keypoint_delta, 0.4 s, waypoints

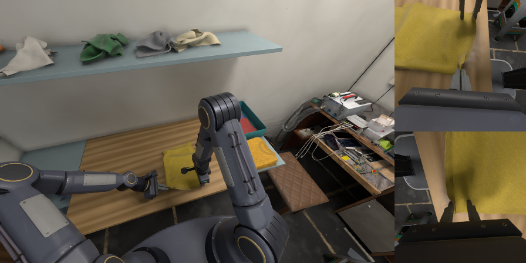R 24 773 341, 2 100 -4, -29 5 95, 30. L -169 765 299, 59 79 18, 29 0 -96, 2. Base. Camera 1570, 0 73 68, 100 0 0

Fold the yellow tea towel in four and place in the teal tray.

R501502500498500504501500496 L500500500499500504501500496 B500500500
